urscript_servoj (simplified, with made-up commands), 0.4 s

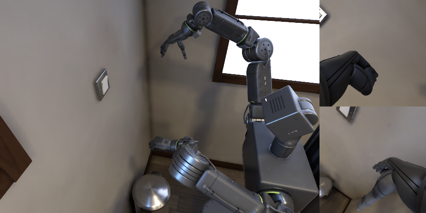R joints -8 145 35 72 132 -81 15, 475 -303 1248, 0 0 -100, 100 0 0, 81, tips 13 -10 103, 18 89 104, 3 90 105, -11 90 102, -24 88 86. L joints 117 -6 -127 109 32 -81 131, 531 -96 864, 61 -4 -79, -78 10 -61, 0, tips 17 -37 68, 14 -40 104, 5 -36 62, -8 -34 55, -19 -32 50. Torso joints 558. Camera 357 517 1699, 16 -73 -67, -98 -21 -1
right: servoj([-0.1423, 2.5387, 0.6025, 1.2480, 2.3082, -1.4152, 0.2694])
right: rq_move(0)
right: set_thumb([0.013, -0.010, 0.103])
right: set_index([0.018, 0.089, 0.104])
right: set_middle([0.003, 0.090, 0.105])
right: set_ring([-0.011, 0.090, 0.102])
right: set_little([-0.024, 0.088, 0.086])
left: servoj([2.0415, -0.1079, -2.2188, 1.8938, 0.5556, -1.4126, 2.2894])
left: rq_move(255)
left: set_thumb([0.017, -0.037, 0.068])
left: set_index([0.014, -0.040, 0.104])
left: set_middle([0.005, -0.036, 0.062])
left: set_ring([-0.008, -0.034, 0.055])
left: set_little([-0.019, -0.032, 0.050])
set_torso([0.558])

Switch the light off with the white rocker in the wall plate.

right: servoj([-0.1425, 2.5383, 0.6022, 1.2487, 2.3079, -1.4141, 0.2697])
left: servoj([2.3700, -0.1385, -2.2588, 1.9698, 0.6362, -1.4302, 2.4029])
left: set_index([0.014, -0.040, 0.105])
